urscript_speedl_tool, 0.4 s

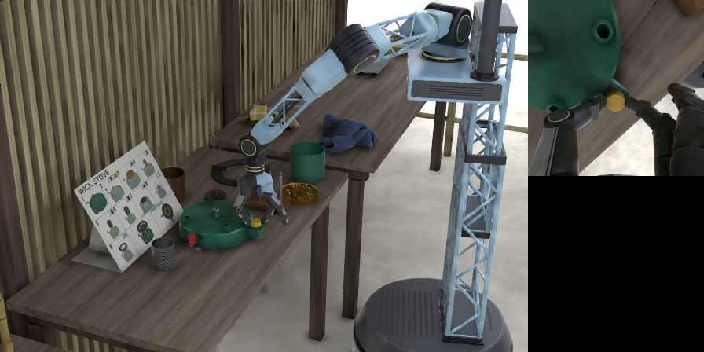R -29 1337 2449, 1 100 0, 98 -1 20, 28, tips 0 -28 175, 30 94 176, 0 24 178, -30 95 176. Base. Camera 1420, 0 43 90, 100 0 0

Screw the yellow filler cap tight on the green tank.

speedl(in_tool([-0.001, -0.002, -0.001, 0.01, 0.00, 0.83]), a=5)
rq_move(230)
set_thumb([0.000, -0.024, 0.007])
set_index([0.000, 0.000, 0.000])
set_middle([0.000, 0.035, 0.012])
set_ring([0.000, 0.000, 0.000])
set_base([0.000, 0.000, 0.000])
